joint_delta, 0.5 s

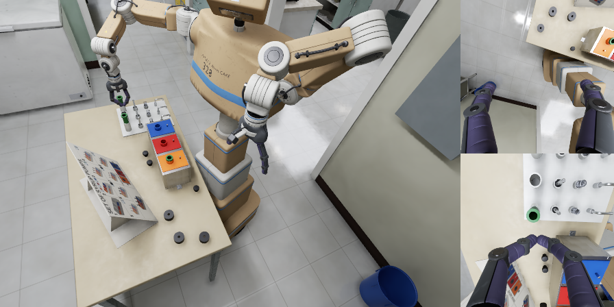R joints 92 65 -117 99 -64 -3 -37, 329 -456 215, 0 0 -100, -94 35 0, 0, tips 0 -8 146, 0 6 147. L joints -8 146 26 126 -54 47 -110, 287 331 517, 0 0 -100, 0 -100 0, 126, tips 0 75 146, 0 -74 147. Torso joints 664. Base. Camera 688 586 1093, -49 -39 -78, -71 70 10

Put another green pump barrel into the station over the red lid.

R434480488425572502452503t500489500i500509499 B500500500
